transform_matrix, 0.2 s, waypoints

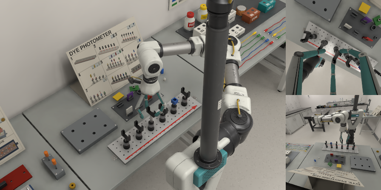R 430 -129 148, -1 3 -100, 2 -100 -3, 56, tips 0 -38 199, 29 15 201, -29 15 200. Base. Camera -328 556 1406, 51 -43 -75, -65 -76 0
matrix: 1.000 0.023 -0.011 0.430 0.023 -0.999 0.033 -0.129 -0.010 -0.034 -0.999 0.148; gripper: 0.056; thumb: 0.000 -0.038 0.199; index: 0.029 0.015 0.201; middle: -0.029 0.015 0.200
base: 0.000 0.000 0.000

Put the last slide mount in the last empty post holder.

matrix: 1.000 0.022 -0.012 0.430 0.022 -0.999 0.037 -0.129 -0.011 -0.038 -0.999 0.142; gripper: 0.041; index: 0.022 0.014 0.200; middle: -0.023 0.014 0.199
